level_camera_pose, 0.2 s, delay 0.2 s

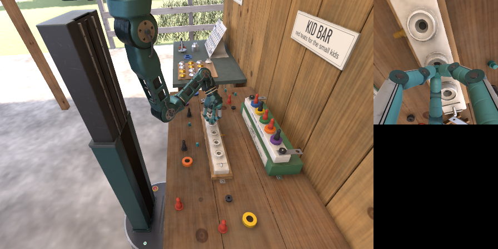R 106 657 825, 0 100 0, -69 0 72, 6, tips 0 -9 152, 11 7 152, -11 6 152. Base. Camera 747, -3 64 77, 100 5 0
R526664456500600500431500572006t500500500i500500500m500500500 B500500500

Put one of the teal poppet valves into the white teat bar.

R526668456500600500431500572000t500508496i487493493m513494493
